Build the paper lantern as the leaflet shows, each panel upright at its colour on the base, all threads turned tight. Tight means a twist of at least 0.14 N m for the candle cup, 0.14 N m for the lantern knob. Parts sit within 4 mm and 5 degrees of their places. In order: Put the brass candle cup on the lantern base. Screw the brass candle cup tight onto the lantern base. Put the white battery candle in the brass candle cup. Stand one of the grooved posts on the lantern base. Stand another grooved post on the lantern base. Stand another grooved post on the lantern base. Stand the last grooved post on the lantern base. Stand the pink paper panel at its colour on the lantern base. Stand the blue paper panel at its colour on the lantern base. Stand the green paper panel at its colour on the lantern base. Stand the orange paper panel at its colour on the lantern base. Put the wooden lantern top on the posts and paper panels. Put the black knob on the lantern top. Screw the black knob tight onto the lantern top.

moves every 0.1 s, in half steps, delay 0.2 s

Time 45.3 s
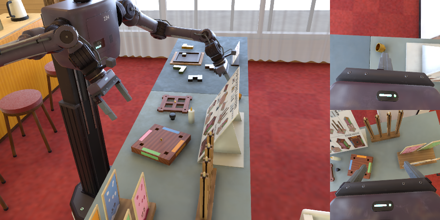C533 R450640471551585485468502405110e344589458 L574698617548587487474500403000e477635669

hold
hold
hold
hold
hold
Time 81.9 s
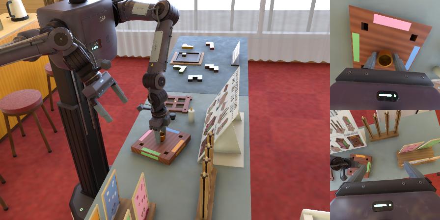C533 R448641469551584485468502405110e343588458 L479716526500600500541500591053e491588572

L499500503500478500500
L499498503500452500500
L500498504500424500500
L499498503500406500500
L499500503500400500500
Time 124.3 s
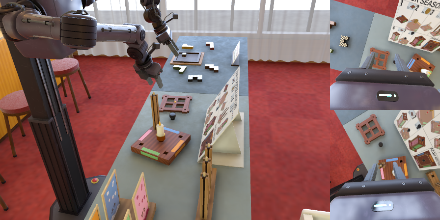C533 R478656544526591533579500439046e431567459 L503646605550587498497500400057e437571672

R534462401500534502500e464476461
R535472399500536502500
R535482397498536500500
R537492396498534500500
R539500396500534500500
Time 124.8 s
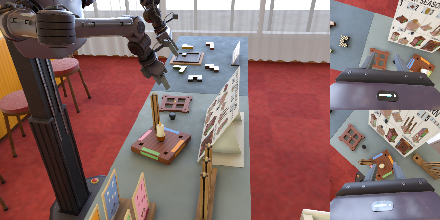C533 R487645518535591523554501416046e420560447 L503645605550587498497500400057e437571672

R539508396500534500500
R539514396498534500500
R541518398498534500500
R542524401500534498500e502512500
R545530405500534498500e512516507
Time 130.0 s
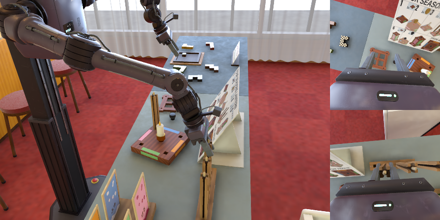C533 R526677455540591491479500402024e430582459 L503646605550587498497500400057e436571672

R445444552502510500500
R431452564502512500500
R425462572500514502500e485474479
R422470576500514502500
R420476577500514500500
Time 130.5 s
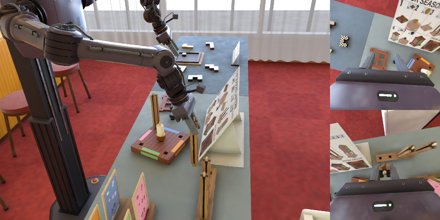C533 R513662468539591489471501404024e422572448 L503645605550587498497500400057e436571672

R419480575500514500500
R417486575500512502500
R418492577500512502500
R416500578500514502500e531498527
R418504577500514500500e541480544
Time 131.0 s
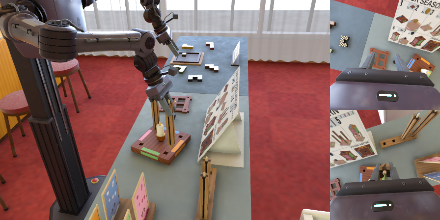C533 R491656489537591484459501409024e420569445 L503645605550587498497500400057e437571672

R417514575500514500500e549468560
R417526574500514502500e554462578
R422540568e551472584
R430550560500504500500e543504578
R445556544500502500500
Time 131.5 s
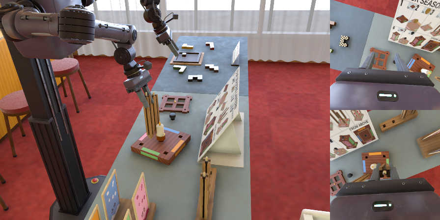C533 R469661510535591479449500414024e430563459 L503646605550587498497500400057e437571672

R462556530
R479542515
R489526505
hold
hold
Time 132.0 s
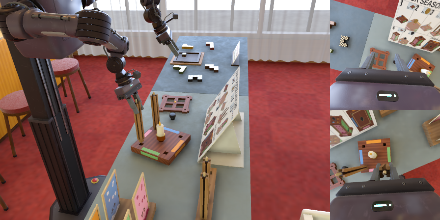C533 R459674519535591479447500415024e438569473 L503646605550587498497500400057e437571672

hold
hold
R498500499
R500500498
hold
hold
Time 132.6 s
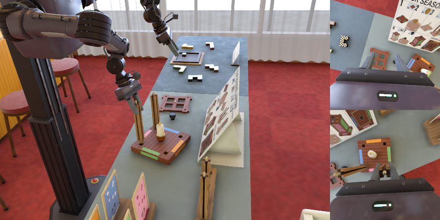C533 R459675519535591479448500415024e438570473 L503646605550587498497500400057e437571672

hold
hold
R498498499
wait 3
R496502499
hold
R495504497
R495508497
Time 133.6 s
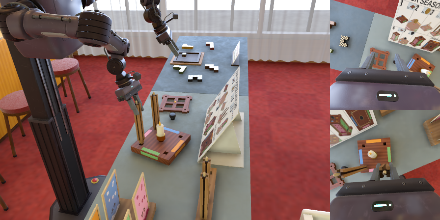C533 R459676519535591479448500415024e438570473 L503646605550587498497500400057e437571672

R498514499
R498516499
R498516499
R498516499
R498514499
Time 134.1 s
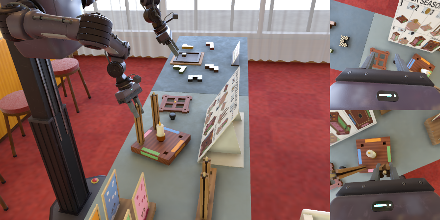C533 R459679519534591479448500415024e438572474 L503646605550587498497500400057e437571672

R498508499
hold
R496500499
hold
hold
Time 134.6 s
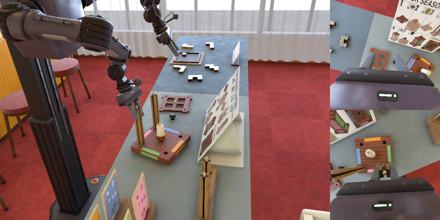C533 R459682519534591479448500415024e438574474 L503646605550587498497500400057e437571672

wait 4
R498502499500500500522
hold
hold
hold
R498498499
hold
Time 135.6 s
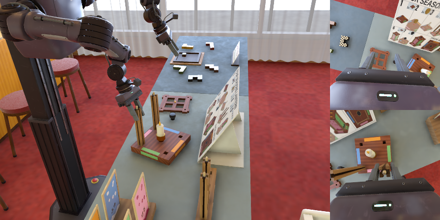C533 R459682519535591479448500415039e438574474 L503646605550587498497500400057e437571672

hold
hold
hold
hold
R498490499
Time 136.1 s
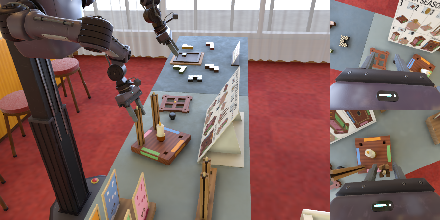C533 R459682519535591479448500415046e438574474 L503646605550587498497500400057e437571672

R498478499
R498458499
R498440499e500462492
R499430496e497442495
R502426491500498500500e493426496
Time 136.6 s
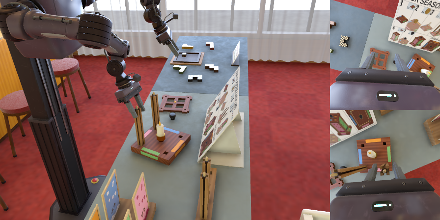C533 R459675519535591479448500415046e438572473 L503646605550587498497500400057e437571672

R514428472498494500500e481430474
R528434452500490500500e465442447
R539444433500488498500
R546456417500486498500e441478416
R552468409500486498500e433494411
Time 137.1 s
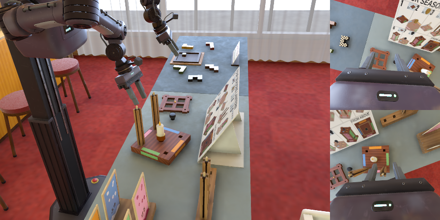C533 R464657512536591480452500412046e433554466 L503646605550587498497500400057e437571672

R555482404500486498500e434500423
R555492404500488498500
R556500406500488498500
R556504406500490498500
R555506404500490498500
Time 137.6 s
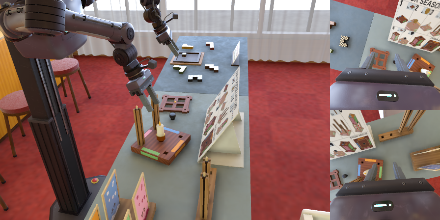C533 R479651487539591485463500407046e416551445 L503645605550587498497500400057e437571672

R555508404500490498500
R558508408500490498500e483534481
R558512410500490498500e495538489
R559518412500490498500
R562524417498490499500
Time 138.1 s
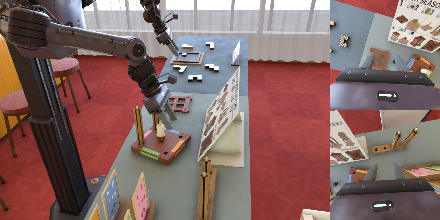C533 R495653461541590488472500404046e407556437 L503646605550587498497500400057e437571672

R563532427e538540522
R556542443500496498500e541550525
R544550463
R530540480
R517528494
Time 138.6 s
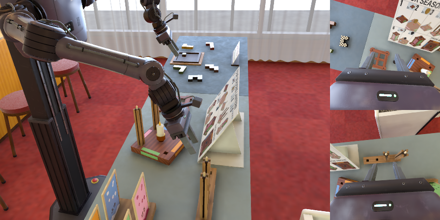C533 R512663441543590491479500402046e413566440 L503646605550587498497500400057e437571672

R504514501
R499502502
hold
hold
hold
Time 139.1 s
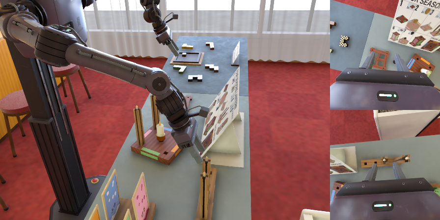C533 R516668439543590490479500402046e418571444 L503645605550587498497500400057e436571672

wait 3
R496498501
hold
hold
R500506500
R506516499
R510528498
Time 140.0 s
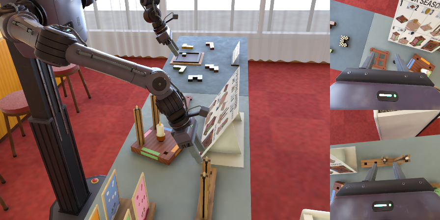C533 R516668439543590490479500402046e418571444 L503645605550587498497500400057e436571672

R513536495
R516538496500500500500
R514534497
R512528497
R510524498
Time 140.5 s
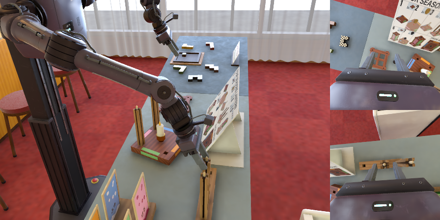C533 R520677439543590491478500402046e423577449 L503645605550587498497500400057e437571672

R506516499
R502508500
R498504499
hold
hold
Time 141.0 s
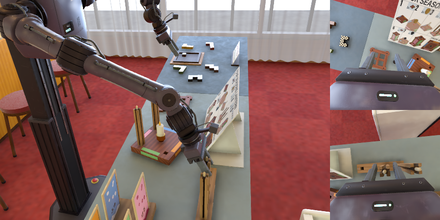C533 R523683438543590491478500402046e427583455 L503645605550587498497500400057e436571672

R496496501500500500460
R496496501500500500460
R496496501500500500460
R496498499
R496498499500500500463
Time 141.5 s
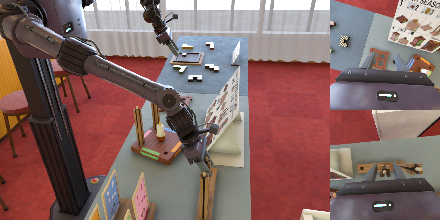C533 R523683438543590491479500402044e427583455 L503645605550587498497500400057e436571672

hold
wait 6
R494498499
hold
hold
hold
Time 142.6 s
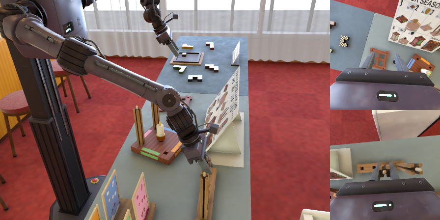C533 R523683438543590491479500402024e427583455 L503646605550587498497500400057e436571672

R494490499
R494480499
R496462501
R495450505500502500500
R492440518500504500500
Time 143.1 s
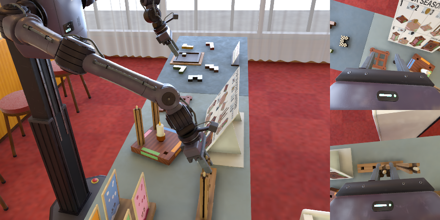C533 R522680438543590491479500402024e426582454 L503646605550587498497500400057e436571672

R489438538500508500500
R488442561500512500500
R484450578500512500500
R481458591500512500500e511474510
R480466595500514500500e519478520
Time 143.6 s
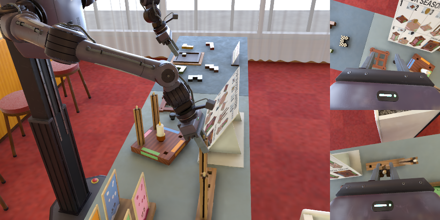C533 R521665448542590487472500404024e423572449 L503645604550587498497500400057e436571672

R481472599502512501500
R479478600500512502500
R476482598500512500500
R476486598500512500500
R474492599500512500500
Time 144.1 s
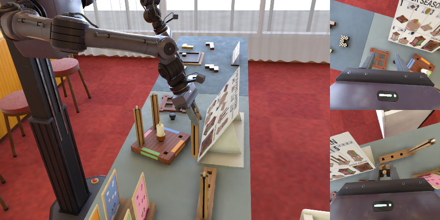C533 R516657475540590483460500408024e426566453 L503646605550587498497500400057e437571672

R474498599500512500500
R474502599500512500500e538508565
R474508599500512500500e536510572
R476518596500508500500e532518573
R475528594500504500500
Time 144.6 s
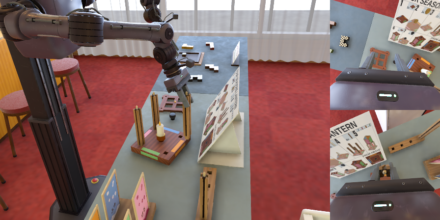C533 R510657502538590478450500413024e435567465 L503646605550587498497500400057e437571672

R476542588
R479550577
R484554555
R490550535
R492538516502500500500
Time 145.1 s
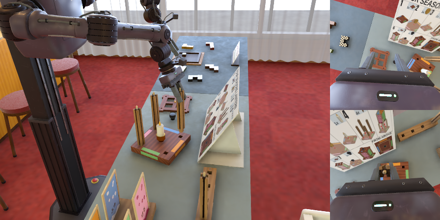C533 R504667527537590477448499415024e441574484 L503646605550587498497500400057e437571672

R495522503
hold
R496500499
hold
hold
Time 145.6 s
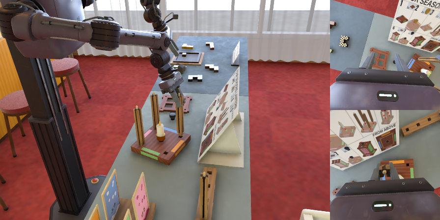C533 R504675530537590477448500415024e441580489 L503645605550587498497500400057e437571672

hold
R498498499
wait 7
R499498496
hold
hold
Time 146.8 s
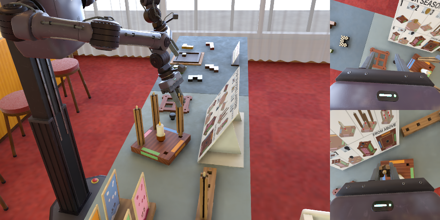C533 R504675530537590477448500415024e441580489 L503646605550587498497500400057e437571672

R496496499
hold
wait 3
R497502497
R495504497
R495510497
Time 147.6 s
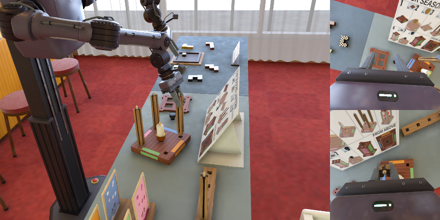C533 R504675530537590477448500415024e441580489 L503646605550587498497500400057e437571672

R496514499
R496516499
R498516499
R498516499
R497514497
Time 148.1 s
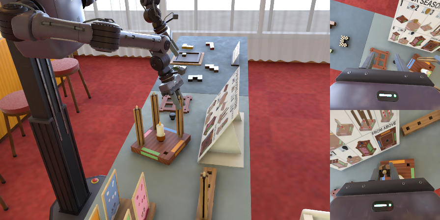C533 R504678530537590477448500415024e441582490 L503646605550587498497500400057e437571672

R497508497
R498502499
hold
hold
R498500499500500498522
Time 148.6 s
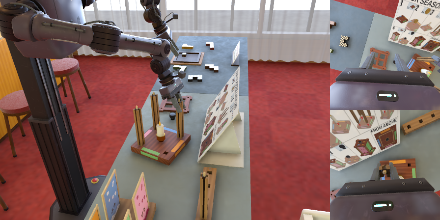C533 R504681530537590477448500415024e441584491 L503645605550587498497500400057e437571672

hold
hold
hold
hold
hold
hold
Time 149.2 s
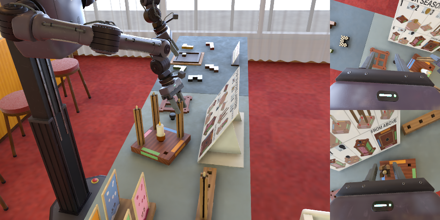C533 R504682530537590477448500415046e441584491 L503646605550587498497500400057e437571672

hold
R498488499
R498478499
R498462499
R495448497
R495434497
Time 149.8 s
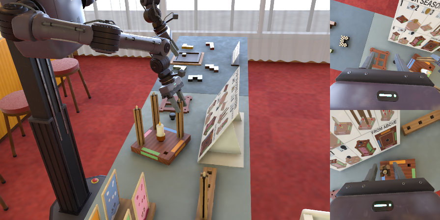C533 R504679530538590477448500415046e441583490 L503646605550587498497500400057e437571672

R496428493e503456489
R499432478500498502500
R498442459500496502500
R499450435500492500500
R498456414500488500500
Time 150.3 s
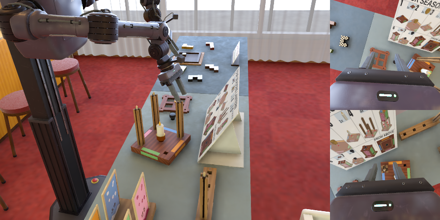C533 R504663528538590477448500414046e441572485 L503646605550587498497500400057e437572672

R499464402500486500500
R498472398500486502500
R498480398500488502500
R498482400500490500500
R498488398500490500500
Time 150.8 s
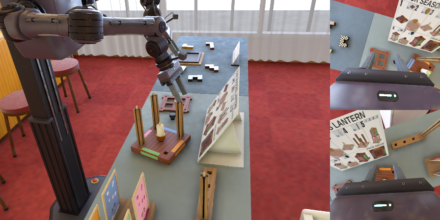C533 R504652505539590482458500409046e433565463 L503645604550587498497500400057e437571672

R497490396500488500500e449490440
R497494394500488500500e450490448
R497498396502488500500
R499504395500488500500
R499506395500488500500
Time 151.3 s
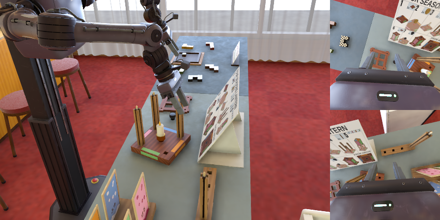C533 R504649477541590486468500405046e419561445 L503645605550587498497500400057e436571672

R500508397500490500500
R502514397500492500500
R505520400
R507528402500498500500
R511538409
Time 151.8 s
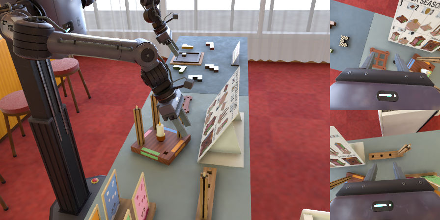C533 R505652448541591491478500403046e408563436 L503645605550587498497500400057e437571672

R517544418
R520546438
R519544460
R514534482
R509522494
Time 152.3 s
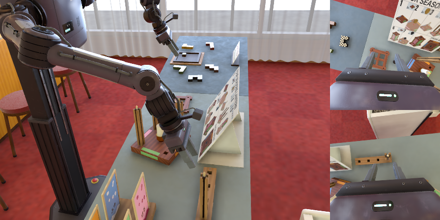C533 R510662425541591491479500402046e411570438 L503645604550587498497500400057e437571672

hold
R498500500
hold
hold
hold
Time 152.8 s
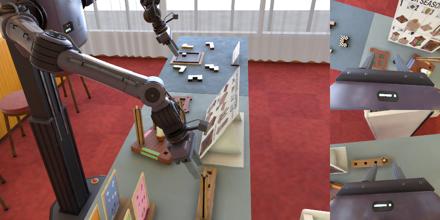C533 R512668422541591491479500402046e415574441 L503645605550587498497500400057e436571672

hold
R497498503
hold
hold
hold
R500506502
